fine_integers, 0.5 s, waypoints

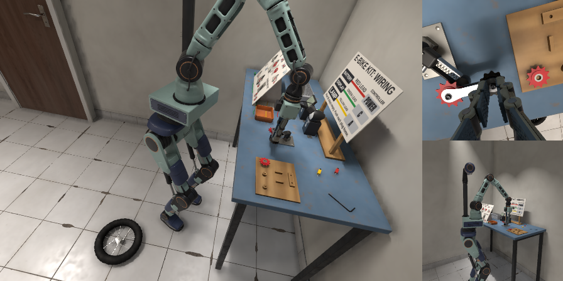R 446 67 104, 0 0 -100, 36 -93 0, 14. Base. Camera 494 -709 662, -31 68 -66, 86 50 11
44604,6669,10406,30857,5669,-47,1371,0,0,0

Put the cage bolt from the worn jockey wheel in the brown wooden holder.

44624,6638,10347,30857,5671,-48,48,-7,6,1
